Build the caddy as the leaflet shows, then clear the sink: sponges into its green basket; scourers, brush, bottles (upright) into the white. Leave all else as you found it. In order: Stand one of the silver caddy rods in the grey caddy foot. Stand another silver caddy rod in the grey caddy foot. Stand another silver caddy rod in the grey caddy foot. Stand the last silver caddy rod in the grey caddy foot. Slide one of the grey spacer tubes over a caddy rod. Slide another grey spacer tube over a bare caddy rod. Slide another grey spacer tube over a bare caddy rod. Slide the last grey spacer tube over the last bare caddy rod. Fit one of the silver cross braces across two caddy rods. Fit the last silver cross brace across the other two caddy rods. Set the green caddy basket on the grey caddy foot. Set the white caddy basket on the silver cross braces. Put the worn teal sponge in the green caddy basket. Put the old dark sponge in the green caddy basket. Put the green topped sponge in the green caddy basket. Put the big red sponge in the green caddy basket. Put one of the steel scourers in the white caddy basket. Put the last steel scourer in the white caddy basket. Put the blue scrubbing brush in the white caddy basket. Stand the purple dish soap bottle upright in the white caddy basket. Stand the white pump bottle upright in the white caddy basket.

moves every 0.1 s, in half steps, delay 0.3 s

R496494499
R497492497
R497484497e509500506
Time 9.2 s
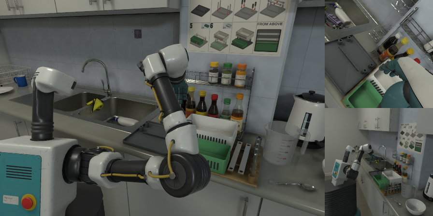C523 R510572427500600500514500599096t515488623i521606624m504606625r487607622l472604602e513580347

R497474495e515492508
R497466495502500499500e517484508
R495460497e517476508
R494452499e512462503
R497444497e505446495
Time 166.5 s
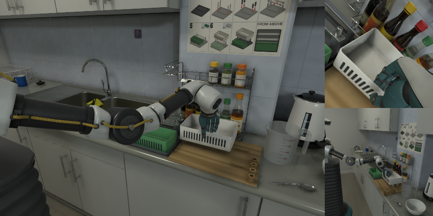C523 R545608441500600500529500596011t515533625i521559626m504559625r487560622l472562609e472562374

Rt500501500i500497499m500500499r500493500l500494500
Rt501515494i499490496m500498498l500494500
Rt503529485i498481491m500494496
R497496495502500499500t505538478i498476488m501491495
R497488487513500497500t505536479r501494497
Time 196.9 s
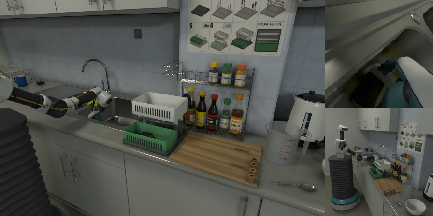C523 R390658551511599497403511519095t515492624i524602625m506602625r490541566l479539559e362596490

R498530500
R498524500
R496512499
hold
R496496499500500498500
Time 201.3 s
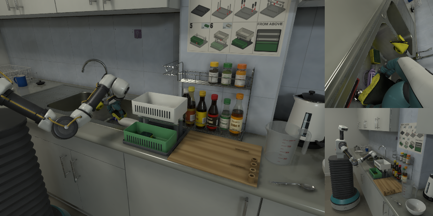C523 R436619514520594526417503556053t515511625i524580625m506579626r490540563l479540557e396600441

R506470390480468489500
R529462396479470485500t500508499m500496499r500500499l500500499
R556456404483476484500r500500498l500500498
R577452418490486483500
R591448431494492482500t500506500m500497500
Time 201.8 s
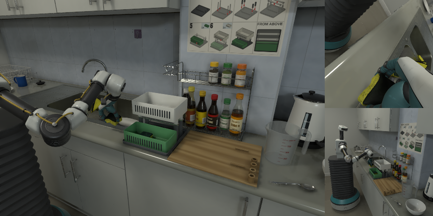C523 R435612485523596518407517532053t515511625i524579626m506579626r490540564l478540558e404587412

R595450439498498481500t500505500l501500500
R598452441502502482500i500498500r500500501l501500501
R599456439504506482500m500497500
R597462439506510485500t500505500l500500501
R593474440510512486500r499500501
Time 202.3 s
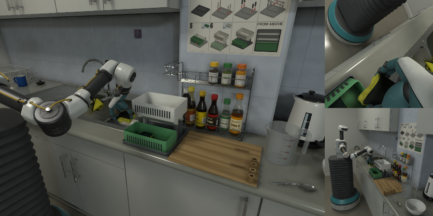C523 R459600465537592515408533522053t515511625i524579626m506579626r490540562l479540556e410571404

R586488442509514488500l500500501
R573508452508512492500m500497499r500500501
R559528467507510496500
R545546484505510497500r500500501
R529556501503506497500
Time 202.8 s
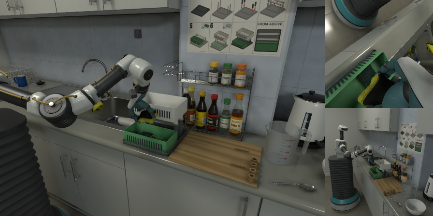C523 R484594449548586517415541534054t515511625i524580626m506580626r490540564l479540558e413566409

R518560512t500507500
R510554519500502498500t500508499m500496499r500500499l500500499
R506546520
R503540515r500500498
R499528512t500506500
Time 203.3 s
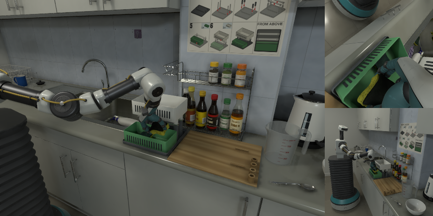C523 R495607447550585519417540540054t515511625i524580626m507580626r490540565l479540558e415568421

Rm500497500
Rt500505500
Rr500500501
R492496498
Rt500504500i500499500m500499500l501500501
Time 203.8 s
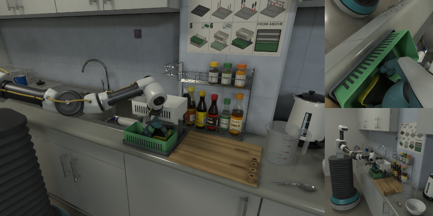C523 R497615450550584518418540540053t515511625i524580626m507579625r490540563l478540557e415568429

Rt500496500i500507500m500506500r500500502
Rt500489500i500514500m500514500r500500502l500500502
Rt500488500i500515500m499515500r500500502
Rt501490499i499511499m499512499
Rm500506499
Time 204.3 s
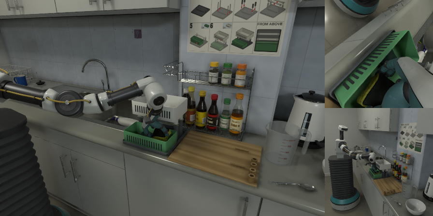C523 R497615450550584518418540540063t515507625i524585626m507584626r490540564l479540558e415568429

Rt500499500i500501500m500501500
Ri500499500m500499500
R491488496
R487474493
R482460488
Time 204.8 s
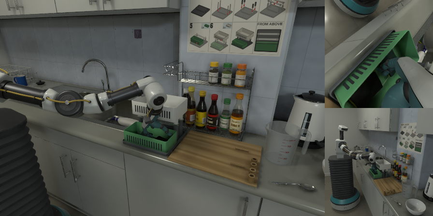C523 R497615450550584518418540540087t515496624i524598625m506598625r490540566l478540559e415568429

R478448482
R471438485500498500500
R464432489498496501500
R462442497498496501500
R464458506498498501500
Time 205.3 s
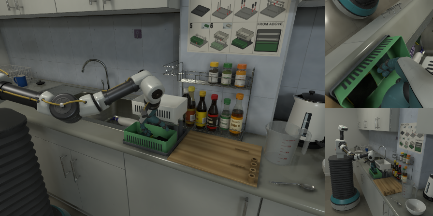C523 R494607448551584518418541540085t515497624i523597625m506597625r490540566l478540559e414569421

R471474508
R485488505500498502500
hold
hold
hold
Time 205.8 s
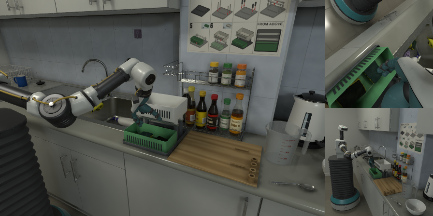C523 R486596448550585517417541537085t515497624i523597625m506597625r490540566l478540559e413566409

hold
hold
R494494501
hold
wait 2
R472492512499500504500t500502500i500498500m500499500
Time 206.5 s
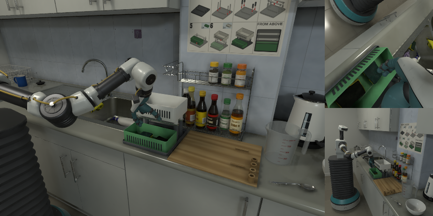C523 R486596448549585518416540537085t515497624i523597625m506597625r490540566l478540559e413566410

R446486526496498507500t500506501i500496501m500497500r500500499l501500499
R418486540493496513500t500501500i500498500m500499500r500500501l501499500
R398494549491498520500t500505500i500497500m500497500r500500499
R388506555490502524500t500501500m500497500r500500501l500500501
R389516558490508526500t500503500r500500499
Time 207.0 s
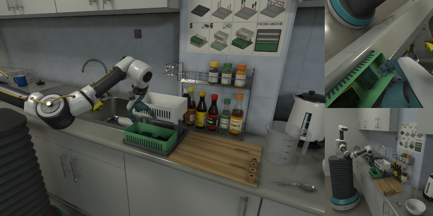C523 R479595452546587516415538535080t515500625i523594626m506595625r490540565l479540559e412566406

R396524564492516527500t500498500m500499500r500500501
R405530572495524528500t500504500i500497500m500498500r500500499l500500499
R420538586499536529500t500499500i501500500m501500500r500500501l500499500
R439540599504544528500i500501500m501500500l500499500
R460538608507548524500m500501500l500500501
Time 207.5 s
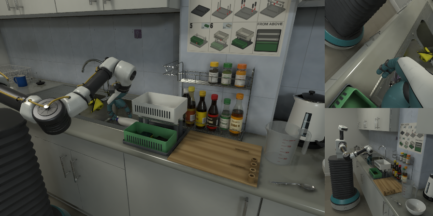C523 R451599467526596506411522540076t515502625i523592625m506593625r490540566l479539560e410569403

R475536613509548523500
R482536619509548521500
R486536618508546518500
R486536618508542516500
R483534615507538514500
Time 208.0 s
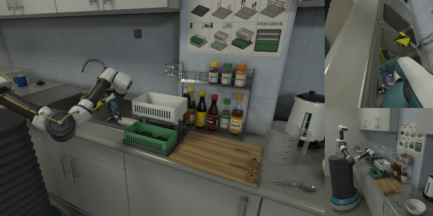C523 R438611495504600504432500573076t515501625i523592625m506593625r490540567l478539560e405588421

R474536615503536513500
R469536612501534513500
R462536608500530510500
R453538608498526508500
R446540604496522507500
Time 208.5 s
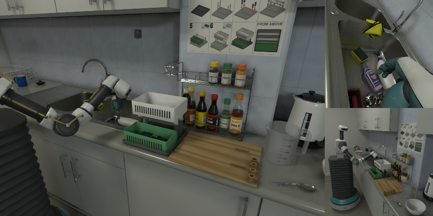C523 R432621527490599509464488592076t515501625i523592625m506593625r490540567l478539560e395600448

R440540597497520505500
R430542592495518503500
R424546587496516501500
R421550580494512499500
R419556571495508497500
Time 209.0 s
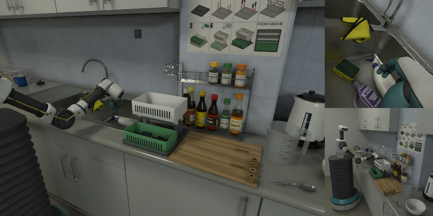C523 R418632555483598509486489598076t515501625i523592625m506593625r490540567l478539560e379603471

R422566557497506495500
R434578542
R462570522499502498500
R486552507
R498530500
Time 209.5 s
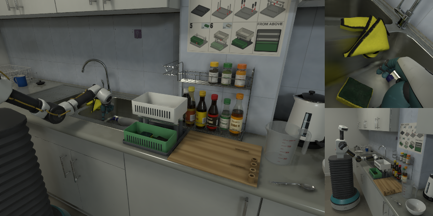C523 R397649574483598506495493600076t515501625i523593625m506593625r490540567l478539560e361602485

hold
hold
hold
hold
hold
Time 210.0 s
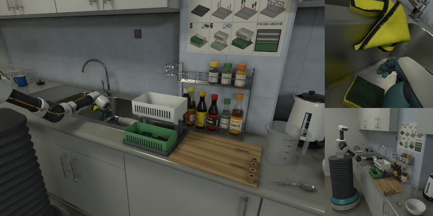C523 R394659576484599505495494600076t515501625i523593625m506593625r490540567l478539560e359601487

hold
R500498498
hold
R500496500
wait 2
R499512498
R500526498500498498500
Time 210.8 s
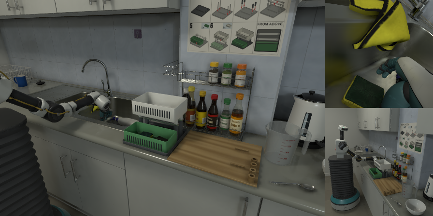C523 R395659576484599505495494600076t515501625i523593625m506593625r490540567l478539560e359601487

R500532498
R500530500
R498528500500500500500
R499524498
R498510500
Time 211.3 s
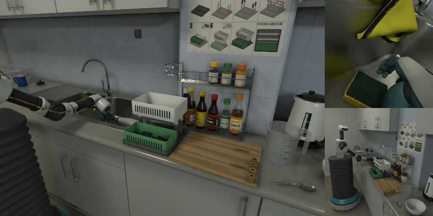C523 R395665576485599505494494600076t515501625i523593625m506593625r490540567l478539560e360599488

hold
R496496499
hold
Rt500503499i500494500m500494500
Rt500509499i500488500m500488500
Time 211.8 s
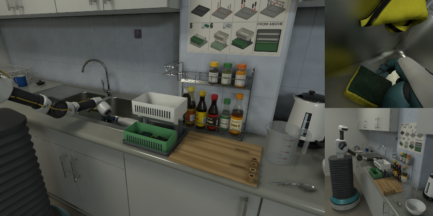C523 R395669576485599505494494600076t515501625i523593625m506593625r490540567l478539560e363596489

Rt500510500i500488500m500488500
Rt500512500i500488500m500488500
Rt500512500i500488500m500488500
Ri500489500m500489500
Rt500498500i500495500m500494500
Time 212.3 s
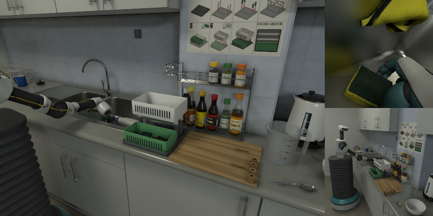C523 R395669576485599505494494600058t515508624i523582625m506582625r490540567l478539560e362596489

Rt500501500m500498499r500500499
Rt501507499i500496499m500496498r500500498l501500499
Rt501515499i499493499m500493498r500500497l501500497
R498492500t501517498i499492498m500492498r500500497
R498470500t501515498r500500497l501500497
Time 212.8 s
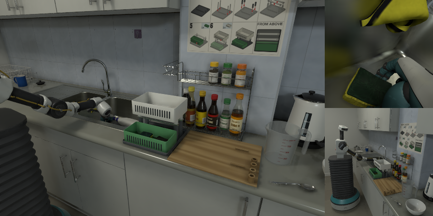C523 R395669576485599505494494600050t515509625i524574626m506574626r490540566l478539560e362596489

R499446498t501514498i500493498m499493498r500500497l501500497
R506422491498504500500i500494499r500500497
R522406485496508501500t500512499i500494500m500493499r500500497l500500498
R546404470491518504500m500494499r500500497l500500498
R569412453486530505500t500512499i499493499m500493499l500500498
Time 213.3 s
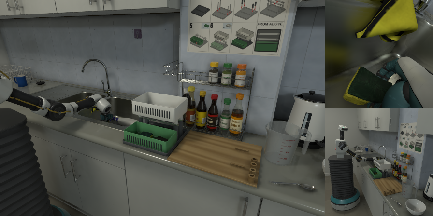C523 R395662576485599505494494600036t516518624i523570625m506570625r490540562l479539556e361599488

R581422437484538506500t501512498i499492498m499492498r500501498l500501498
R584430426486542507500t501512498i499492498
R580440416488544507500t501511498i500493499r499501499l500501499
R575446409488546507500t500508499i500494499m500495499r499501499l500501499
R569450401488550507500t500507499i500496499m500496499
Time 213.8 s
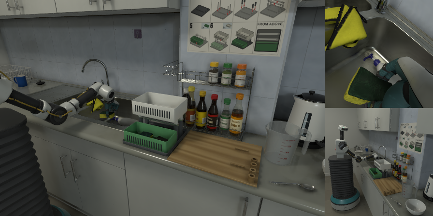C523 R412639564481598500519504598031t515521624i523567625m506567625r491540558l479540553e364602482

R564452398490550506500t500505499i500496499r500502500l500501500
R555456392490550506500t500505499m500497499r500501501l500500501
R548456386493550504500t500505500i500497500r500500502l500499502
R539458382493552502500t500505500r500499503l501499503
R529458379494552501500t501508499
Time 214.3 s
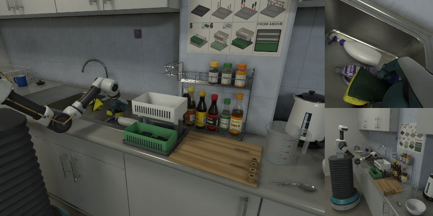C523 R431626538475597501560514579033t515518624i524567625m506566625r490542557l478541552e375606469

R519458379492550498500t501508499r500500502
R509458377493550496500l500500501
R499462383491548494500r500500501
R495464386492546492500t501509499i499495499m500496499
R499468395490544491500
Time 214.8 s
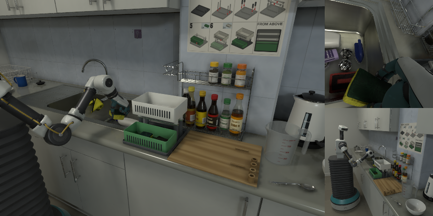C523 R440616507477597508589518541036t515516625i524568626m506567626r490541561l479540555e385609444

R510472406490544489500t501510499m500495499r500500499l500500499
R542478418491544487500
R575480429493544488500t501509499
R601482438497542489500m500496499
R609484450500538490500t500507499i500496499
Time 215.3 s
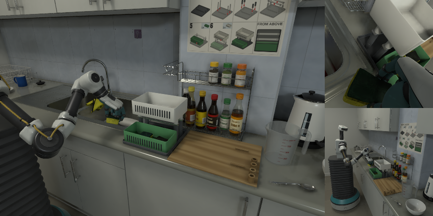C523 R442608478490599508599510499036t515516625i524567626m507567626r490541561l478540555e394601413

R599490458502530492500i500497499m500497499r500500501l501500501
R576502467501522494500t500506499
R542522479501512494500t501508499r500500502l501500502
R512542495t501511499i499495499m499495498r500500501l500500501
R498548501t501514499i499493499m499493498r500500499l500500499
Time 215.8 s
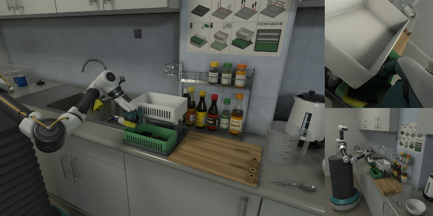C523 R469605464501600508594502466037t514515624i524568626m507567626r490541561l479540555e402588406

R496542501t501515498r500500497l500500498
R496522501
R498506501t501510499i500495499m500495498r500501497l501501498
Rt501507500i500496499m500496499l500501498
Rt500506500m500497499r500501500l500501500
